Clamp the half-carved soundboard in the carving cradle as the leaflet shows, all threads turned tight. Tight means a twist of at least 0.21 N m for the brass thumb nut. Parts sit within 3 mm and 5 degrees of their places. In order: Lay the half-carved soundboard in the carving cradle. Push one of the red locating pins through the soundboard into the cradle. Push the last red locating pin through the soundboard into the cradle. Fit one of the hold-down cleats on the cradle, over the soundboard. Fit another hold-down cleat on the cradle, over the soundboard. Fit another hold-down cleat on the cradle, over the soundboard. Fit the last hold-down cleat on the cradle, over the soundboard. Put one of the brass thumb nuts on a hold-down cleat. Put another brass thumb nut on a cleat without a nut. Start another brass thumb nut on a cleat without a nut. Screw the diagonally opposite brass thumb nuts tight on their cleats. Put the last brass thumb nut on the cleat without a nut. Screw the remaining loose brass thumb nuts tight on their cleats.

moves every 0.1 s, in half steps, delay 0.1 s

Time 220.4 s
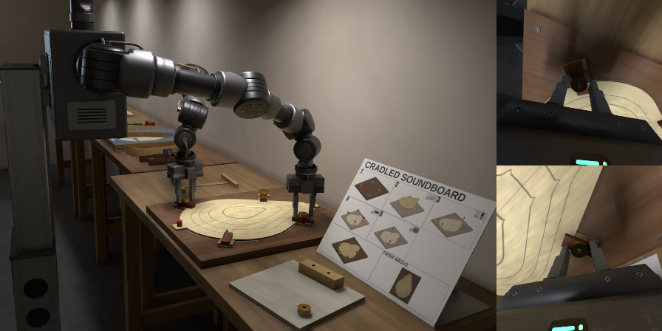C515 R545637615500600500598500521039e500539581 L449637642500600501575499566038e448542696

R502498501500426500500 L500498500500426500500
L498500499500468500500
R500500500500494500500
R500500500500500500500
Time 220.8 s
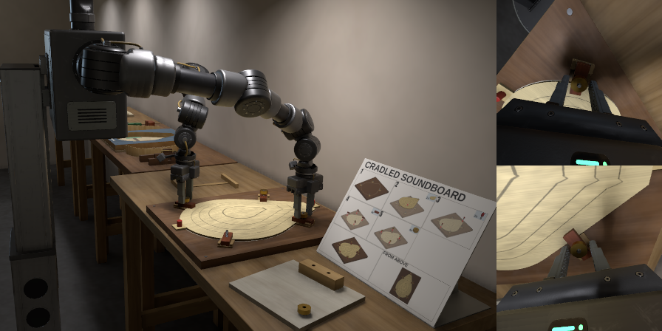C515 R545637615500600500580500559039e500538580 L449637642500600501541499591038e449541696

hold
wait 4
R498500499500500500462 L500500500500500500462
hold
R500500500
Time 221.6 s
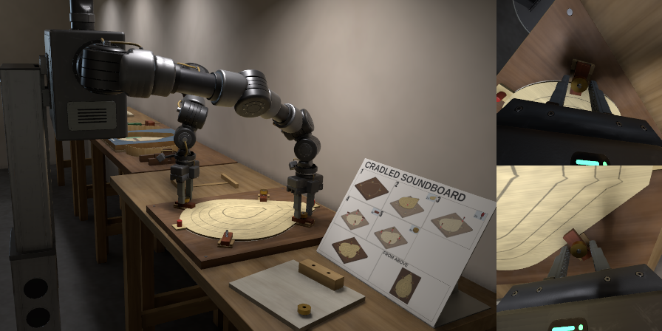C515 R545637615500600500580500559039e500538580 L449637642500600501541499591038e449541696

hold
hold
hold
R500500500500524500500 L500498500500526500500
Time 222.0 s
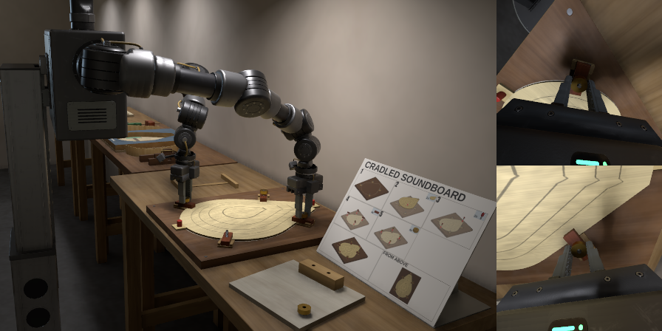C515 R545637615500600500580500559027e500538580 L449637642500600501541499591029e449541696

R500500500500568500500 L500498500500570500500
R500500500500604500500 L500498500500604500500
R500500500500618500500 L500498500500616500500e507478492
R500500500500620500500 L500498500500620500500
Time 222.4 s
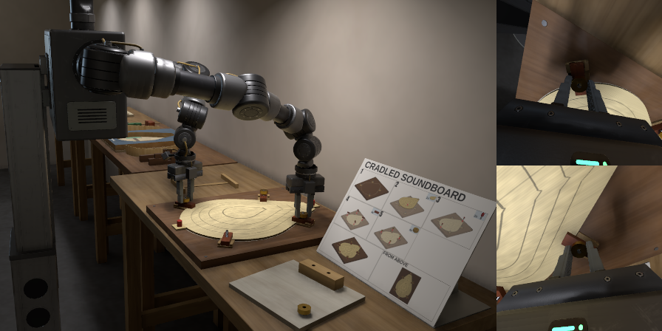C515 R545637615500600500599500514027e500541581 L449637642500600500580499560029e449540696

R500500500500618500500e482526523 L500498500502618501500
R500500500500618500500 L500498500502618501500
R500500500500618500500e490510513 L500498500502618501500e507476488
R498500499500620500500e500500500 L500498500500620500500
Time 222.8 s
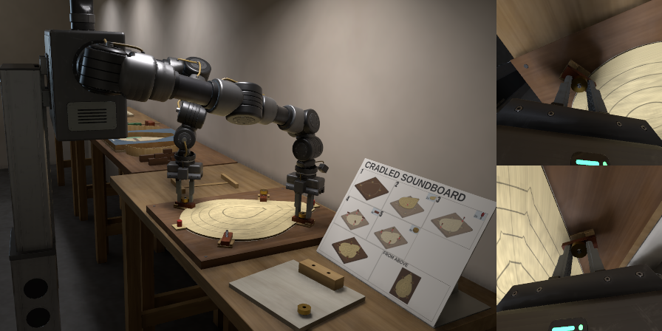C515 R545637615500600500577500436027e496546585 L449637642500600501598500483029e451536694

R498500499500618500500e501500498 L500498500500620500500
R498500499500618500500e503500497 L500498500502620501500
R498500499500620500500e501502498 L500498500502620501500
R498500499500620500500e503500499 L500498500502620501500
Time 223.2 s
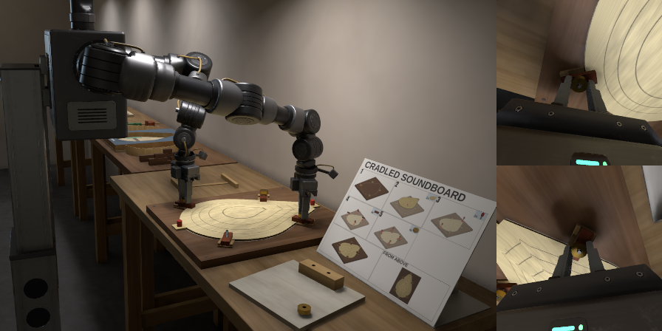C515 R545637615500600500495500400027e496546585 L449637642500600500545500410029e452531691

R499500502500618500500e500498500 L500498500500620500500
R499500502500620500500e500498500 L500498500500620500500e500496500
R499500502500620500500e499500502 L500498500502618501500
R499500502500620500500e500500500 L500498500502620501500e502496496
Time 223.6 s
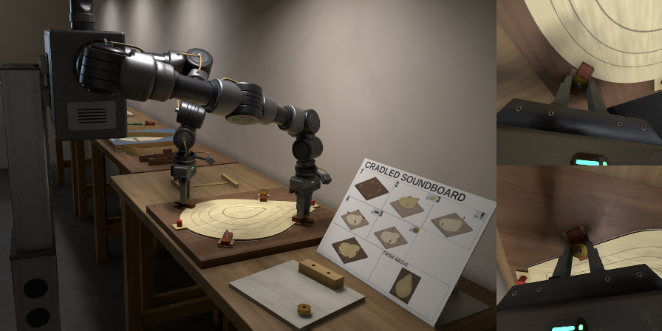C515 R545637615500600500431500428027e496546585 L449637642501600500475500403029e453529690

R499500502500620500500e499500502 L500498500502622501500e498504504
R500498500500620500500e500500500 L500498500500620500500
R500498500500620500500e500500500 L500498500499618502500
R500498500500622500500e499500502 L500498500499620502500e500498500
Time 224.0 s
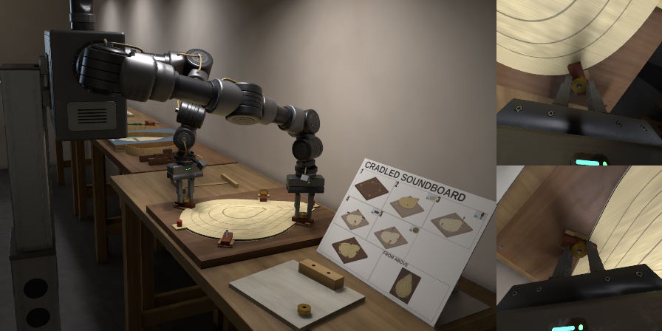C515 R545637615500600500400500502027e496546585 L449637642501600500412501453027e453529690

R499498502500620500500e499498502 L500498500500620500500e498506506
R500498500500624500500e499500502 L500498500500622500500
R500500500500626500500e500500500 L499498502500626500500e500500500
R498500499500624500500e500500500 L500500500502624501500e499504502
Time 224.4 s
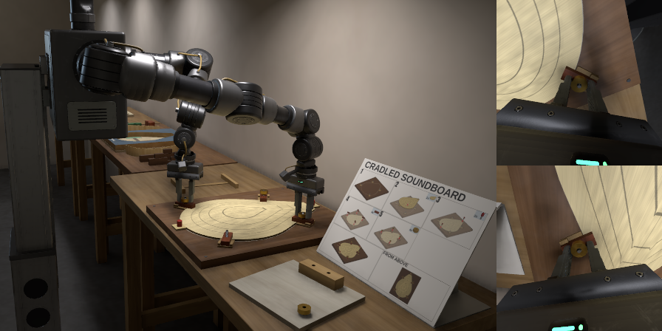C515 R545637616500600500433500574029e496546585 L449637642500600500405500532030e453529690

R498500499500620500500e497502503 L500500500500622500500
R499500502500596500500 L500500500500596500500
R500500500500554500500e494506508 L500500500500556500500
hold
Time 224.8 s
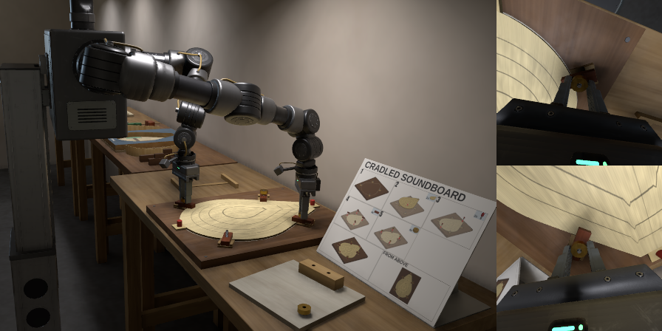C515 R545637615500600500499500600029e495546586 L449637642500600500449500586029e453528689

hold
R500500500500500500500
R500500500500500500518 L500500500500500500515
hold
